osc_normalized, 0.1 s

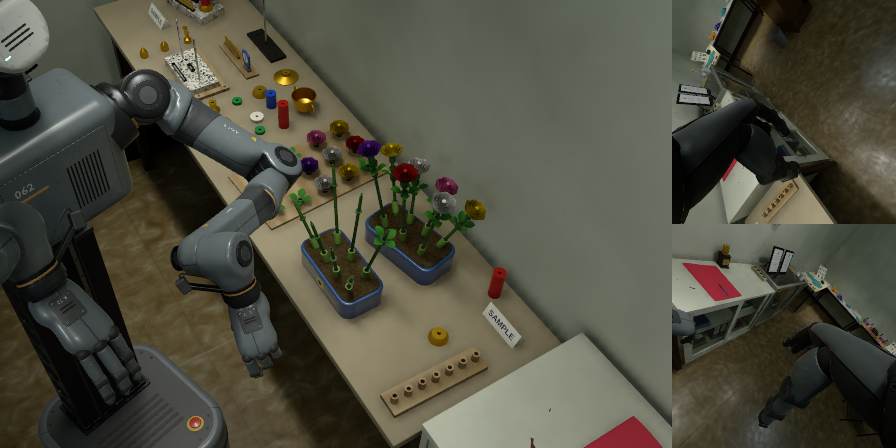R 500 -177 1365, 0 0 -100, 100 0 0, 96, tips 17 -13 122, 29 106 123, 6 107 125, -18 107 121. L 536 68 1118, -6 26 -96, -86 47 19, 27, tips 17 -17 123, 26 -76 125, 6 -44 75, -13 -40 66. Base. Camera 1132 -398 2333, -44 49 -76, 74 68 1

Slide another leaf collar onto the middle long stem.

[0.002, 0.003, 0.000, 0.000, 0.000, 0.000, -1.00, 0.000, 0.000, 0.000, 0.000, 0.000, 0.000, 0.000, 0.000, 0.000, 0.000, 0.000, 0.000, 0.000, 0.003, 0.000, 0.000, 0.000, 0.000, 0.44, 0.000, 0.000, 0.000, 0.000, 0.000, 0.000, 0.000, 0.000, 0.000, 0.000, 0.000, 0.000, -0.002, 0.000, 0.082]
